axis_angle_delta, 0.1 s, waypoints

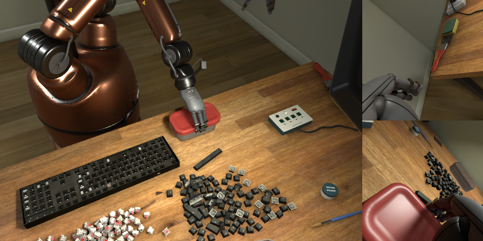R 466 -132 55, 1 5 -100, 64 -77 -4, 81, tips 13 -18 99, 17 84 105, 3 83 106, -11 83 102. L 593 337 203, 0 0 -100, -100 0 0, 81, tips 13 10 103, 18 -89 104, 3 -89 105, -11 -90 102. Camera 580 -796 770, -16 66 -73, 97 24 0

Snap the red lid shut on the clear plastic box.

right position: 0.0 -0.1 -1.0; rotation: -0.98 -0.07 -0.20 0.7; gripper: 7.4; thumb: 0.1 3.2 0.6; index: 0.0 -1.4 0.2; middle: 0.0 -1.4 -0.1; ring: 0.0 -0.7 0.1
left position: 0.1 -0.1 -0.1; rotation: 0.22 0.98 0.03 0.1
